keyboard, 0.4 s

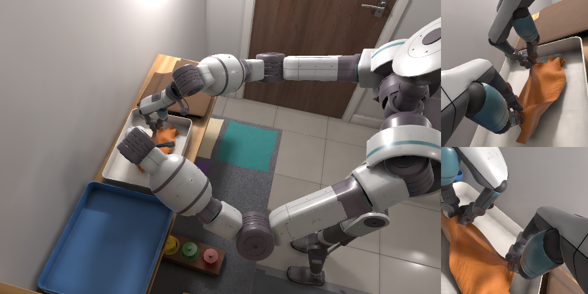R -197 1105 870, -5 100 0, -100 -5 3, 0, tips 20 48 153, 30 60 154, 6 59 154. L -228 1102 739, -2 100 2, 37 2 -93, 0, tips 21 -47 153, 30 -63 154, 6 -60 154. Base. Camera 1522, 3 82 58, 100 -4 0

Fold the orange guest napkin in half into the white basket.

R> d14 r33 w4 i1 e1 j3 L> d8 r35 w1 i1 q1 j4
